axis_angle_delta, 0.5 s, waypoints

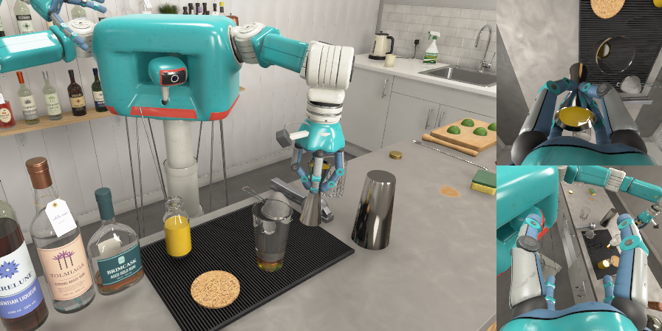R 325 -67 480, -27 81 -52, 92 6 -38, 126, tips 0 -73 123, 72 0 123, 0 72 123, -72 0 123. L 574 475 235, 5 -4 -100, 1 -100 4, 12, tips 0 9 123, 13 0 123, 0 -17 123, -12 0 123. Camera 1187 454 577, -88 -15 -45, -17 99 0

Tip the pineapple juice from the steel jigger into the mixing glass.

right position: -0.1 0.0 0.0; rotation: 0.35 -0.72 0.60 0.1
left position: -0.8 -5.7 1.5; rotation: -0.10 -0.99 -0.01 1.1; gripper: 0.0; thumb: 0.0 -1.0 -0.6; index: -1.2 -0.5 -0.7; middle: -0.1 2.2 -1.3; ring: 1.2 -0.4 -0.6
